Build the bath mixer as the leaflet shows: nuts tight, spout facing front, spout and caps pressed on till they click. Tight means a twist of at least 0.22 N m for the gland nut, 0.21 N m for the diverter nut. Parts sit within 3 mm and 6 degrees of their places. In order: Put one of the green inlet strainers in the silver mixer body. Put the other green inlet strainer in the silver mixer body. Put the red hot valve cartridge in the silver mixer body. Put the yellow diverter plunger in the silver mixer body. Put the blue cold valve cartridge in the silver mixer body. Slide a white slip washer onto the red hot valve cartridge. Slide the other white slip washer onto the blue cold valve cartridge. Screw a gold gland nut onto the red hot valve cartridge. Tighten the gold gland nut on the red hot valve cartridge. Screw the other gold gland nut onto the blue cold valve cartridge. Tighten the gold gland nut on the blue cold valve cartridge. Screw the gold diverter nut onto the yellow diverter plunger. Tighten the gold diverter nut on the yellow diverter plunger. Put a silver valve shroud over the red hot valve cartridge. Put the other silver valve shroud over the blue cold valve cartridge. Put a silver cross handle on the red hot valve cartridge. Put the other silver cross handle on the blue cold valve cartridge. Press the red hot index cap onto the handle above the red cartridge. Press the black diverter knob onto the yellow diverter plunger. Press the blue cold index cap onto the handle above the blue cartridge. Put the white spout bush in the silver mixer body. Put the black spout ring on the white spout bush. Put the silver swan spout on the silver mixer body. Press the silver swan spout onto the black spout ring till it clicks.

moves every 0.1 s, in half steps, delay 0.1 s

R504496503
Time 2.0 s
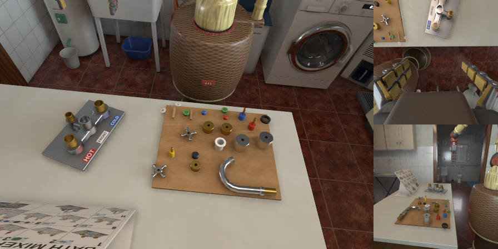C553 R436585412500600500400500504132e514473465

R512500498
R527504494
R554512486498500501500
R582518475496502500500
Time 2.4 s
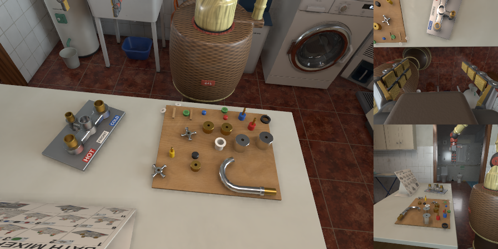C553 R440587411500600500400500504132e516472466

R605524467494502501500
R618528462
R626532463495500498500
R625534461494500497500
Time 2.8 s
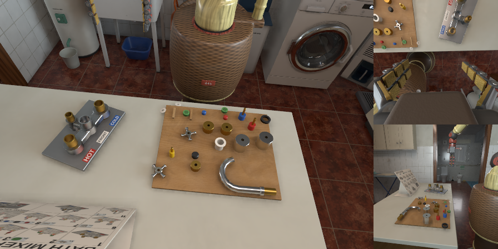C553 R463593404499600497400499505132e525471470

R623534462492500498500
R625534461
R626532460495502498500
R625532458494502497500
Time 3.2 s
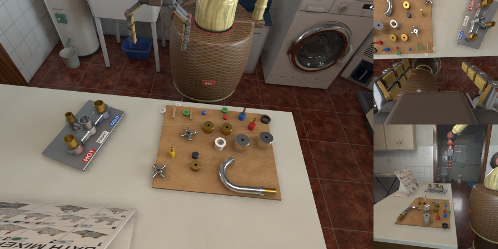C553 R490601395498600494400498506132e532471473

R625532461492500498500
R623532462492500498500
R619532464494500497500
R610530464495500496500
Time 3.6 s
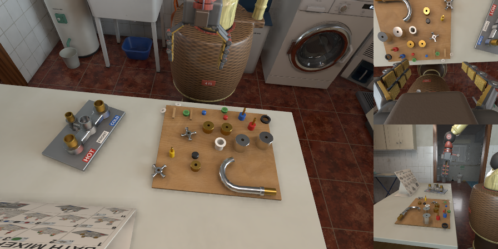C553 R513608388497599490400498507132e534472472

R595524469495500496500
R575518475495500496500
R553512484495500496500
R532508492
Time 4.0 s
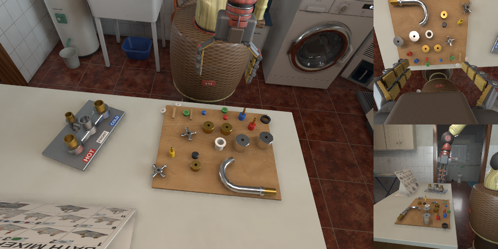C553 R536614380497599488400498508132e535474465

R516502496
hold
hold
R498498501
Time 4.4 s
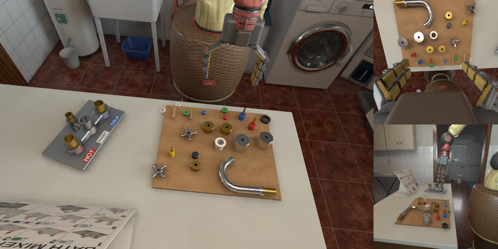C553 R539615379498599487400499508132e536474463

hold
hold
R497494504
hold
hold
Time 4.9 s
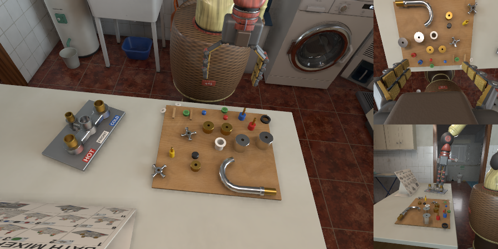C553 R539615379499599487400500508132e536474464

R496498502
hold
R498500501
R499508503e500510496
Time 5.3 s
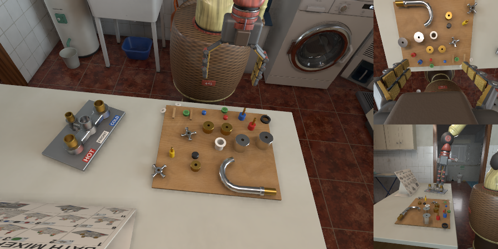C553 R539615379499599487400500508132e536474464

R499524503e501526497
R497540504e499540494
R496548502e500544491
R498544501e501542493
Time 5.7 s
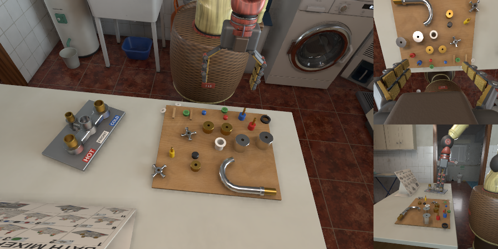C553 R539621379499599487400500508132e536479463

R498538501e501540497
R499526503e499536507
Re500524509
hold
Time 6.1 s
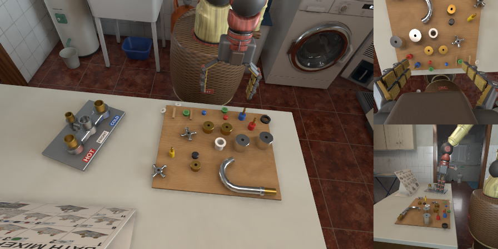C553 R539630379499599487400500508132e536488463

hold
hold
hold
R500508509502502499460
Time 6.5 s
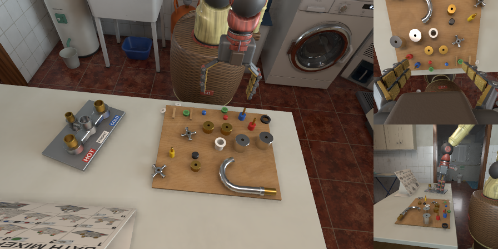C553 R539630379499599487400500508132e536489464

R507518521504504498460
R516536537508508498460
R523552551512514498500
R526560556514516497500
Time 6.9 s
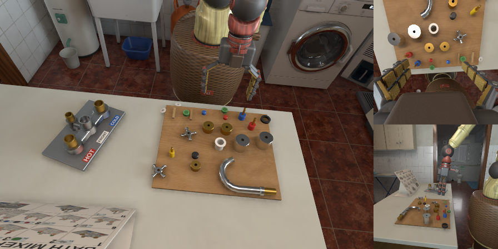C553 R541634383499599490401500511132e537490462

R527560554513516495460
R519554542510512497460
R511546528505504497460
R503530514502500499460
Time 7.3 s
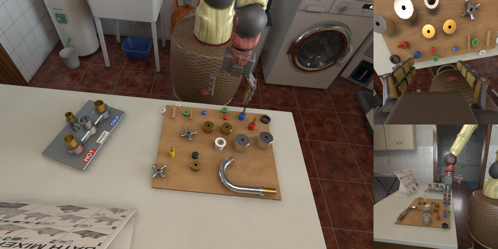C553 R547648394500600499403500522108e539493453

R498518505499500498460
R499506503499500498460
R497500504500500500460
R498498501500500500465
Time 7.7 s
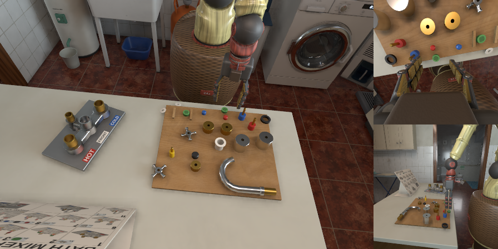C553 R547653395501600500403501523071e539495449

R498498501
hold
hold
R498512501
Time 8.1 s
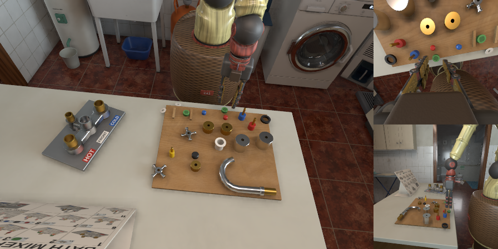C553 R547653395501600500403501523035e539495449

R496528502
R497538504
R498536501
R499530503500500500500
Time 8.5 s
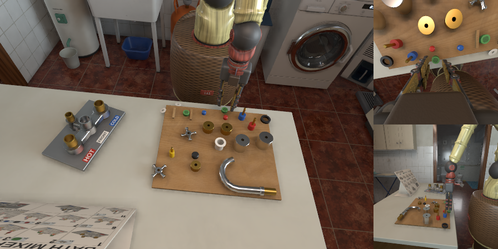C553 R547659395501600500403500523036e540498444

R499520503
R497510504
hold
hold
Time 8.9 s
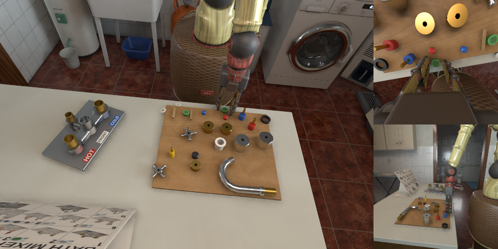C553 R547664395500600501403500523036e541501439

R498496501500500500480
hold
hold
hold
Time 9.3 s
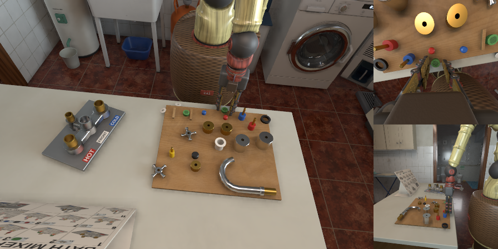C553 R547664395500600501403500523036e541501439

R499498503
hold
hold
hold
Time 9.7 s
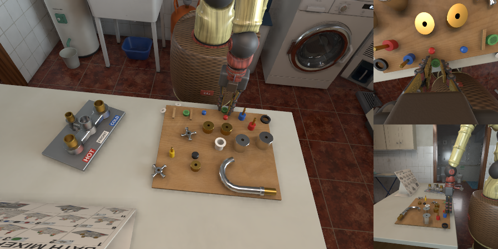C553 R547664395500600501403500523023e541501439

R498498501500500500491
hold
hold
hold
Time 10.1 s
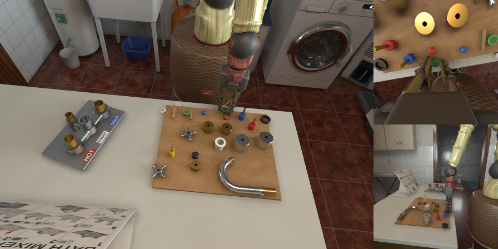C553 R547664395500600501403500523023e541501439

hold
hold
R496484502
R491470500
R473458501
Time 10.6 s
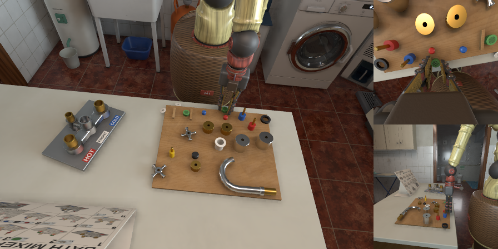C553 R547662395500600501403500523023e540500440

R449456498
R418462492496500500500
R394474490494500501500
R380478489493500504500
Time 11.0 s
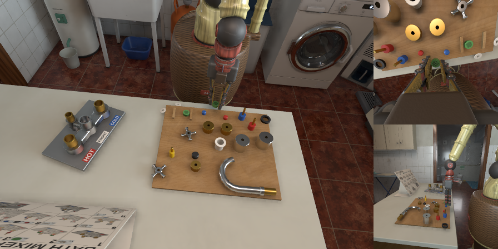C553 R534654394502600498403502523023e535496447

R375478489494500506500
R373478490494502506500
R373478490494502506500
R373478490494500506500
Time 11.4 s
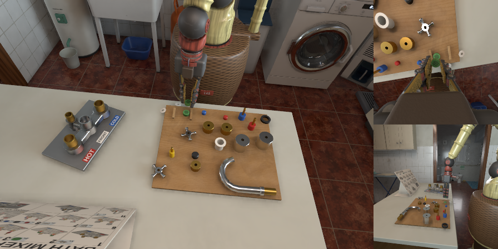C553 R507650391501600494403502523023e527495451

R373478490494500506500
R373478490496500505500
R374478487496500505500
R375480489496500505500
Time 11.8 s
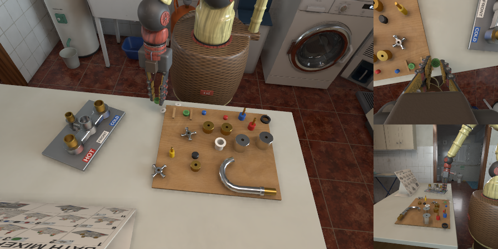C553 R480646388499599489403502523023e518495451

R375478489493500504500
R378478490493502504500
R382478489494502506500
R397482491496500505500
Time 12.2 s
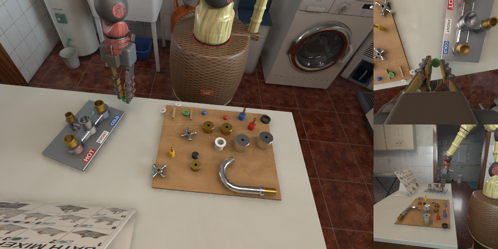C553 R453641385498599485403502523023e507498449

R414484493496500505500
R433490494
R454496496496500502500
R476506497
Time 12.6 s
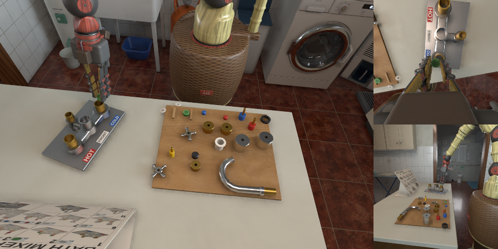C553 R436639383496598482403500523023e498501447

R492512498
hold
hold
R501496502
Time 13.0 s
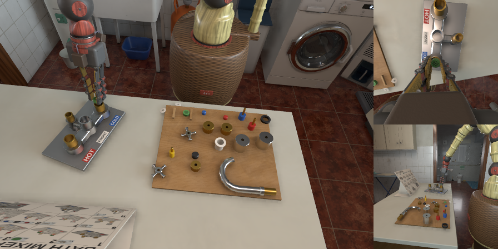C553 R433641382496598482403500523023e495503445

hold
hold
hold
R505496502
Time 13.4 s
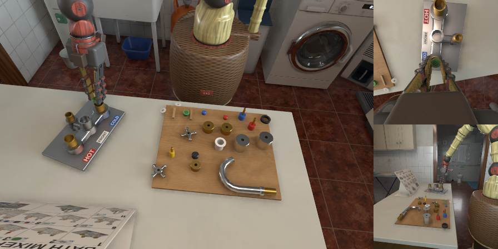C553 R433641382496598481403500523023e495503445

hold
R504494503
hold
hold
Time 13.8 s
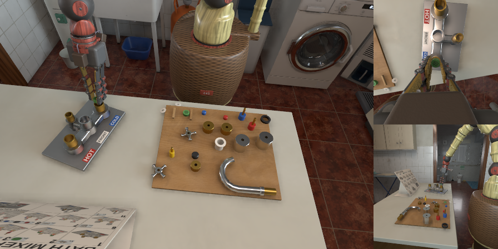C553 R434641382496598481403500523023e495503445

hold
R503500501
R503504501
R503508501
R501508502
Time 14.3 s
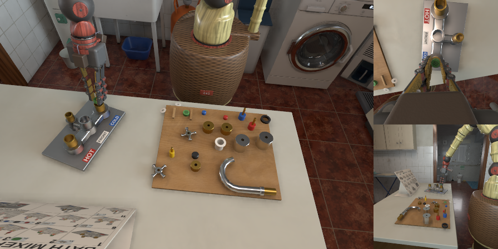C553 R434642382496598482403500523023e495503445

R501506502
R502504504500500500500
R503502505502500499500
R504502503508500498500
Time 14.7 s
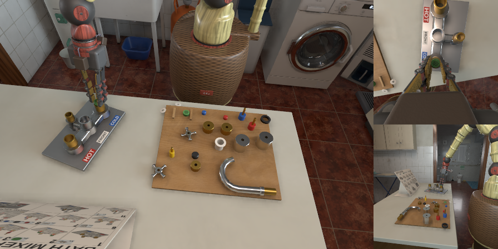C553 R434644382496598482403501523023e494504444

R502500499516500496500
R501500497520500496500
R500500496522500495500
R501500497519500497500
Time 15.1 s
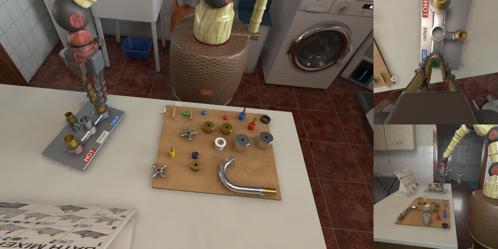C553 R434645382499600494403501523023e492506440

R502504499
R501506502
R501510502
R501512502
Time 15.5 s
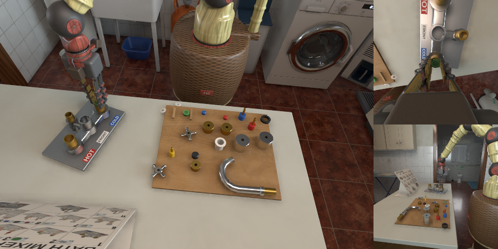C553 R434645381500600500403500523023e490508436

R501498502
hold
hold
hold
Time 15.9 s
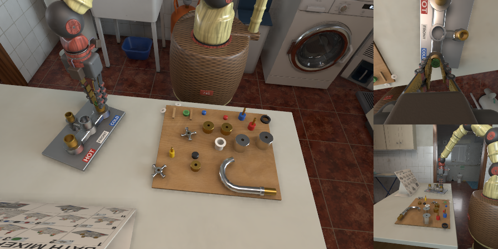C553 R433645381501600500403500523023e490508436

hold
hold
R501496502500500500500
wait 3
R502496504500500500500
hold
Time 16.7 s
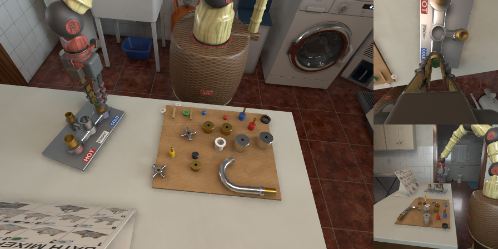C553 R433645381501600501403501523023e490508436

R503496501
hold
R503496501500500500511
hold
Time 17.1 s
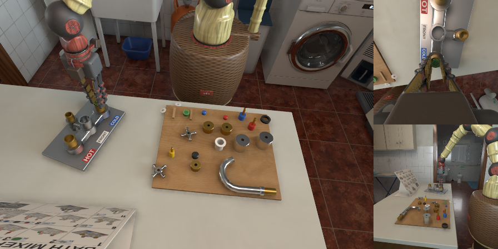C553 R433645381501600501403501523023e490508436

hold
hold
hold
hold
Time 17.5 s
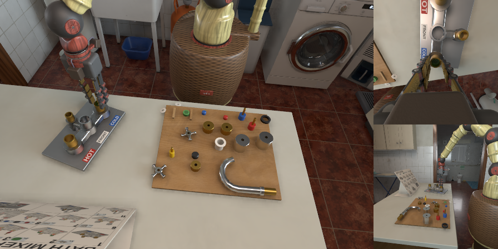C553 R433645381501600501403501523034e490508436

hold
hold
R504484503498500501500
R511472503
R531470506498500501503
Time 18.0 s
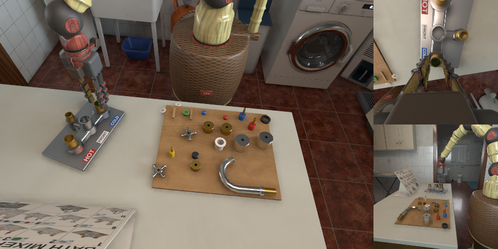C553 R434644381501600501403501523034e491507437

R557478508
R584492508
R609504511
R624512514502500499503
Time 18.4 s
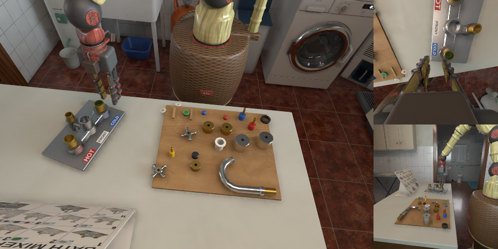C553 R448641383500600500403500523035e498502440

R630512516
R630512516
R630512516
R629512514
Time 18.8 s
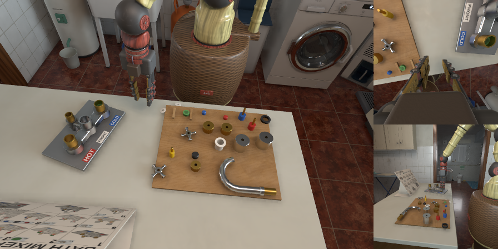C553 R475644386499600500403499523037e512498444

R624512514
R612510514
R596510513
R571516509
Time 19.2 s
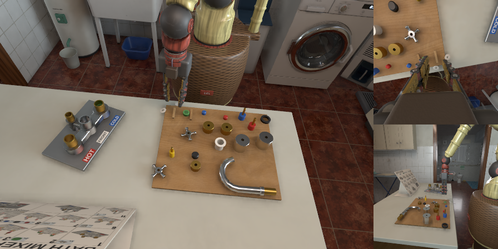C553 R501647389499600500403499523037e523496448

R549524505
R524524503
R508520502
hold
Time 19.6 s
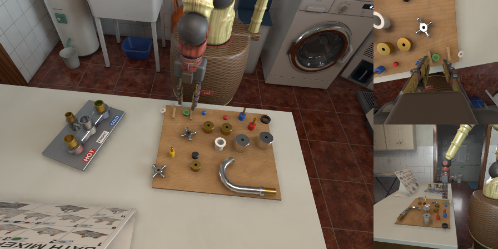C553 R510652390500600501403500523037e526497446

hold
hold
R499498503
hold
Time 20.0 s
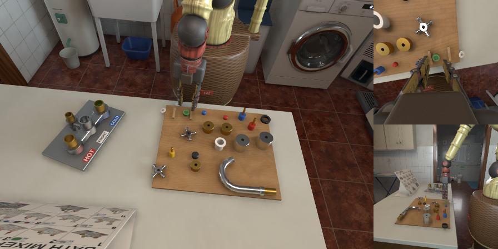C553 R510653390501600500403500523037e525497445

hold
R498498501
R496498500
hold
hold
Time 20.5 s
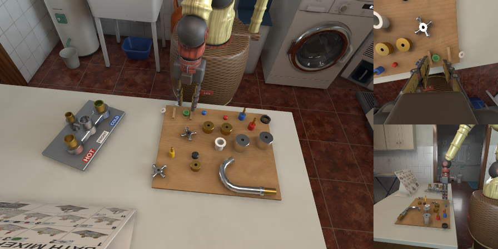C553 R510653390501600500403500523037e525497445

R501498502
hold
R501502502500496500494
R501512502500490500500
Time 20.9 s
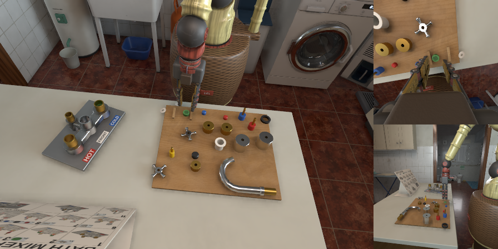C553 R510653390501600500403500523037e525497445

R501524502500484500500
R500532500499478498500
R498530501499482498500
R499520503498492501500
